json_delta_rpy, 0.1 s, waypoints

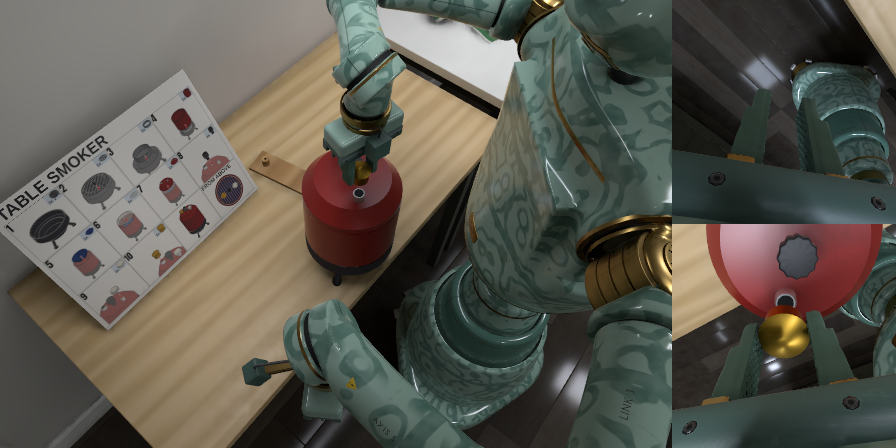R 368 -12 1153, 1 -1 -100, -83 -56 0, 35. L 424 312 1073, -1 1 -100, -12 -99 -1, 22. Base. Camera 422 482 1812, -2 -51 -86, -100 2 1

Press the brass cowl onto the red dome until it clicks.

{"right": {"position": {"x": -5.3, "y": 8.2, "z": -6.4}, "rotation": {"roll": 0.4, "pitch": -0.1, "yaw": 0.0}, "grip": 0.23}, "left": {"position": {"x": 0.0, "y": -0.6, "z": 0.2}, "rotation": {"roll": 0.0, "pitch": -0.2, "yaw": -0.8}}, "base": {"forward": 0.1, "left": 0.1, "turn_left": 0.0}}
